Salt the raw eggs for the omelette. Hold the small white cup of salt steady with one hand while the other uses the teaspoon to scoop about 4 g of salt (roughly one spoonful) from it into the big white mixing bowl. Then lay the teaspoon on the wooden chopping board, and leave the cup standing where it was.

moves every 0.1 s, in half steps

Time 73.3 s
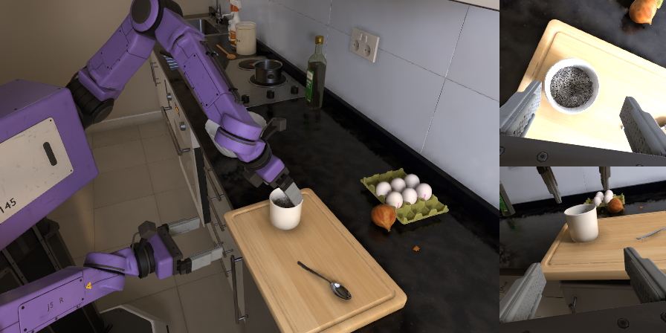C536 R475642381582517555556500417094e394590288 L517632407546585525555495416094e448544452

L493502523519526498500
L495502513511516498500
hold
hold
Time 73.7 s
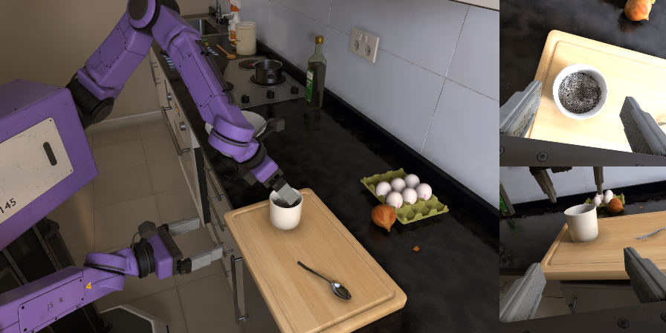C536 R475642381582517555556500417094e394590288 L516632409549583525546500411094e446543453

hold
L495518497e503502486
L493540496
L502562500
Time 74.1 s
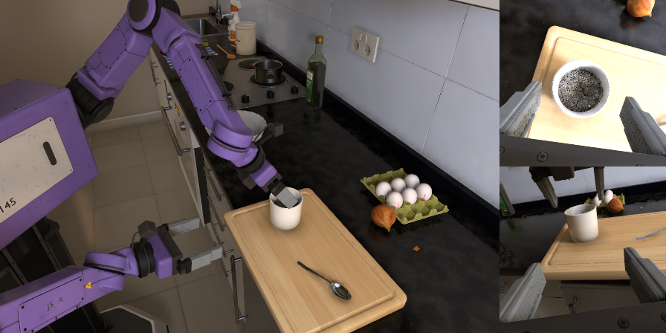C536 R475642381582517555556500417094e394590288 L516636409549583526546500411094e447543451

L517570508
L531570515
L535568518
L533556518500500500500
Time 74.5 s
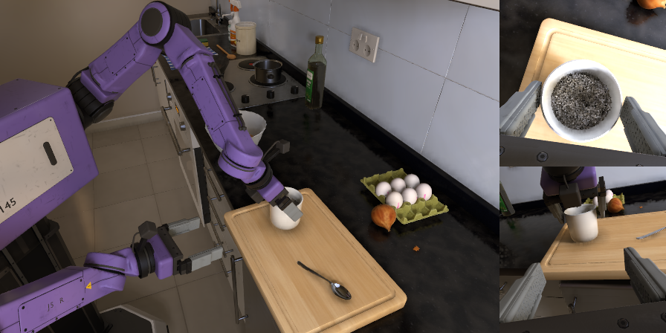C536 R475642381582518555556500417094e394590288 L521648411549583526547500412094e452549449

L525544514
L514524509
L505510503
hold
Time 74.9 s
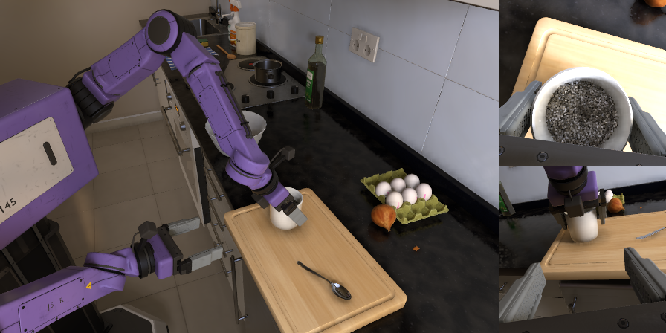C536 R475642381582517555556500417094e394590288 L523653413549583526547500412094e455553448

hold
L500500500500500500460
L500500500500500500460
L500500498500500500460
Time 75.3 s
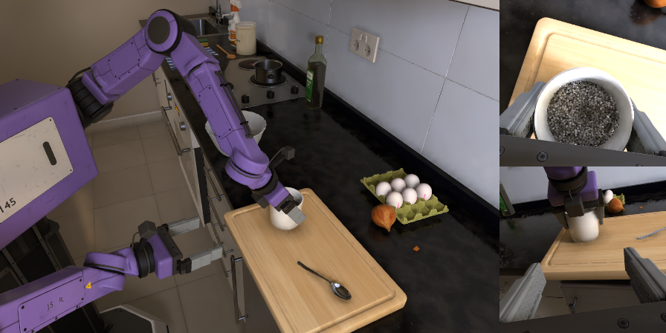C536 R475642381582517555556500417094e394590288 L523653413549583526547500412085e455553448

L500500500500500500490
L500496500500500500490
L500486500500500500490
L500474498
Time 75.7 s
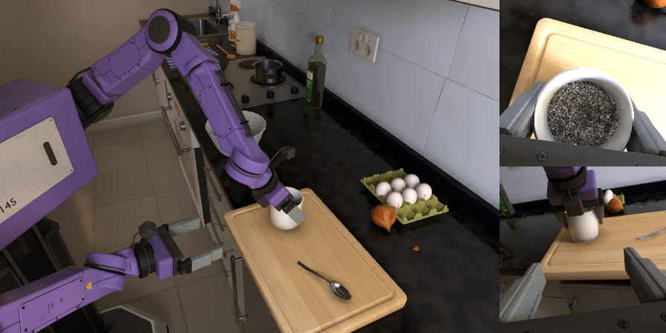C536 R475642381582518555556500417094e394590288 L523652413549583526547500412085e455553449

L500458498
L498456500
L496456501
L496470499
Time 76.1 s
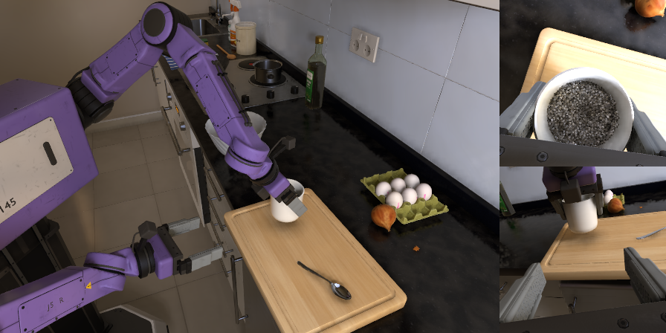C536 R475642381582517555556500417094e394590288 L523645412549583526547500412085e453550450

L498482500
hold
hold
hold
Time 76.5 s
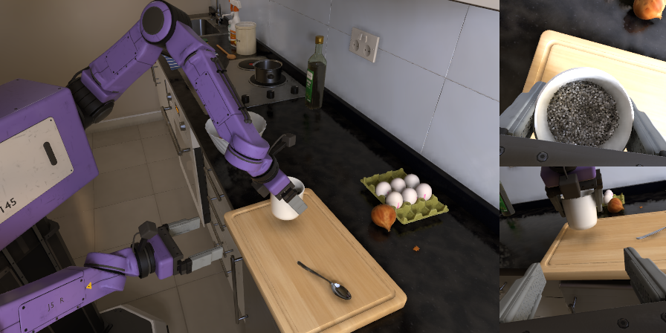C536 R475642381582517555556500417094e394590288 L523644412549583526547500412085e452549451

hold
hold
hold
hold
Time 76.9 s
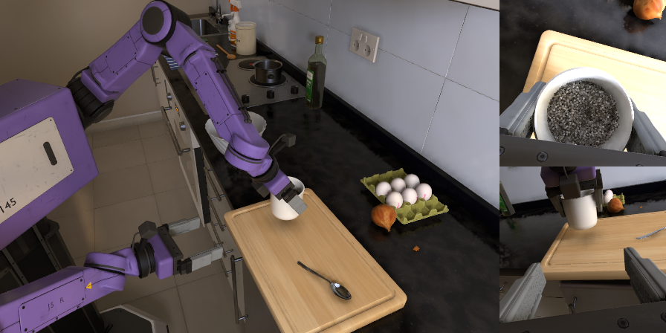C536 R475642381582517555556500417094e394590288 L523644412549583526547500412085e452549451

hold
L503498523
L507500549
L515502584e493494548
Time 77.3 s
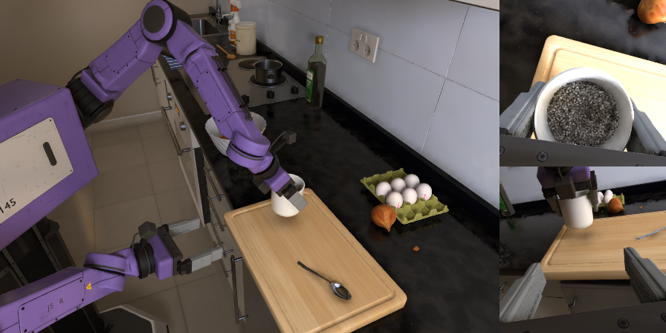C536 R475642381582517555556500417094e394590288 L524644417549583526547500412085e452549453

L519504605500498500500
L522504618
L521502620
L523504620500498500500
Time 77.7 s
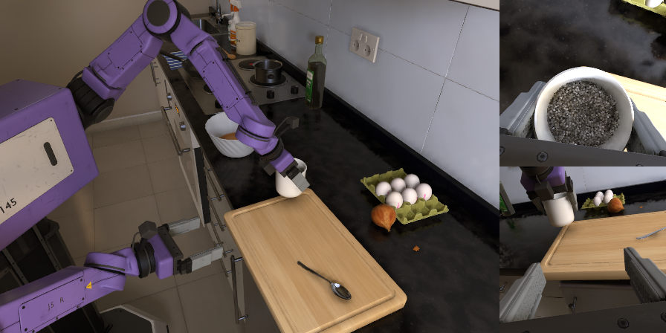C536 R475642381582517555556500417094e394590288 L528645438549583526547500412085e451549465

L523504620
L523504622e485508564
L521504620502498499500
L521502620
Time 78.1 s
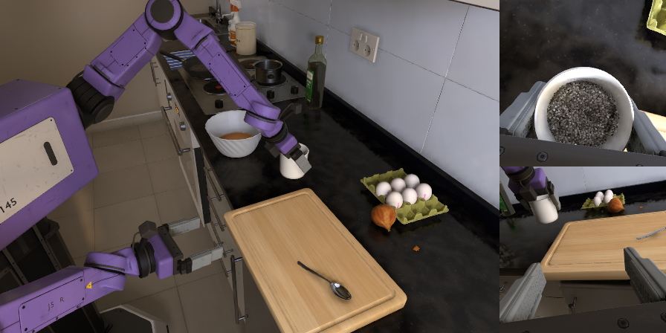C536 R475642381582518555556500417094e394590288 L533647459548583527548500412085e448550477

L521502620
L523502620500498500500
L523504620
L523504620500498500500
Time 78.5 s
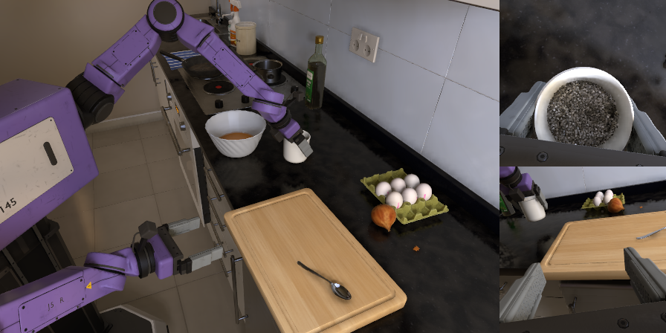C536 R475642381582518555556500417094e394590288 L537648480548583527549500413085e445554488

L523504620
L521502620500496498500
L521502620
L521502620
